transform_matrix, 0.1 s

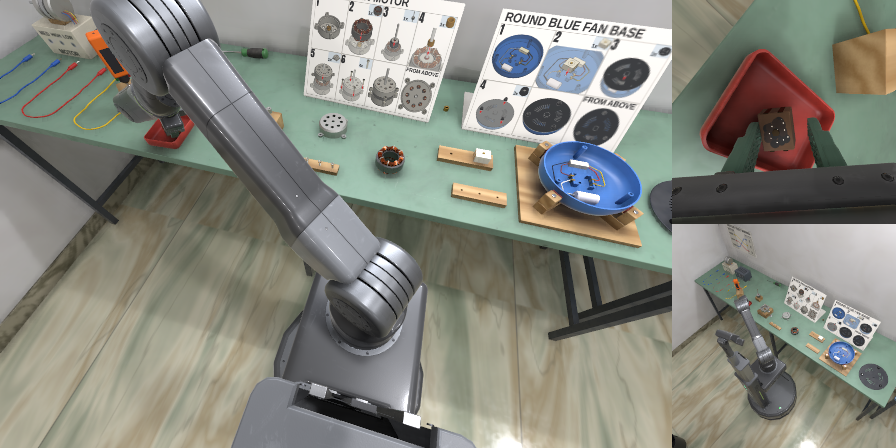R 434 669 854, 28 50 -82, 61 57 55, 48. Base. Camera -104 21 1432, 50 13 -86, 26 -97 0
matrix: -0.742 0.611 0.277 0.434 0.654 0.569 0.498 0.669 0.147 0.551 -0.821 0.854; gripper: 0.048
base: 0.000 0.000 0.000

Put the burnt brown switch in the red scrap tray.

matrix: -0.742 0.610 0.278 0.433 0.654 0.567 0.501 0.667 0.148 0.554 -0.819 0.882
